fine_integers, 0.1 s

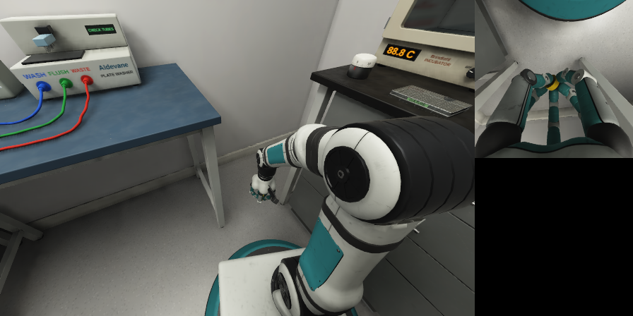R 413 8 435, 0 0 -100, 70 71 0, 14, tips 0 -16 146, 18 -5 147, 8 12 146, -9 12 146, -19 -6 146. Base. Head -8 45. Camera 21 175 1094, 70 -10 -71, -14 -99 0
41323,808,43503,11896,29036,-33,1431,0,-1580,14612,1806,-505,14692,849,1155,14571,-931,1218,14550,-1874,-553,14634,0,0,0,-1405,7846

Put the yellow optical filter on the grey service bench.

41351,750,45598,11898,29042,-36,0,0,-398,13973,-183,-477,13593,724,623,14334,-705,502,14218,19,-440,13632,9,-1,0,-1411,7848
